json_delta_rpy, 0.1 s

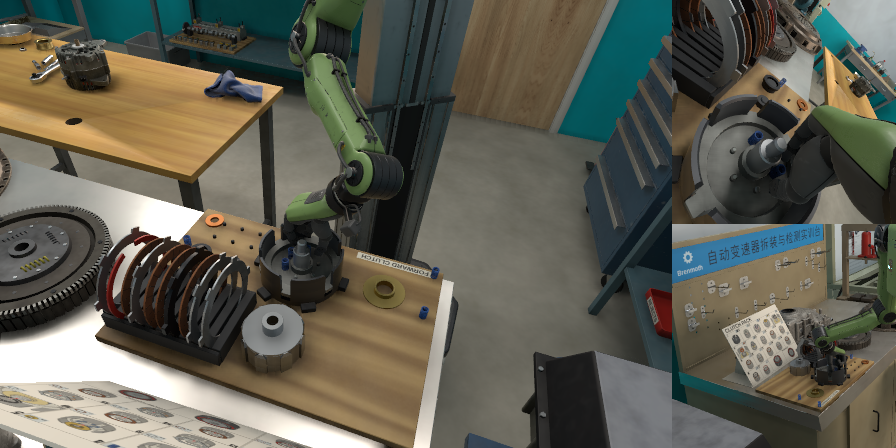R 232 -386 63, -6 7 -100, -72 -69 0, 15, tips 15 26 125, 15 68 125, 6 43 72, -10 41 65. Base. Camera 750 -599 617, -67 34 -66, 40 91 7

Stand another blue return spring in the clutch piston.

{"arm": {"position": {"x": 0.2, "y": -0.3, "z": 13.3}, "rotation": {"roll": -0.3, "pitch": -1.1, "yaw": 2.0}, "grip": 0.15, "middle": {"middle_x": 0.2, "middle_y": -0.1, "middle_z": 1.1}}}
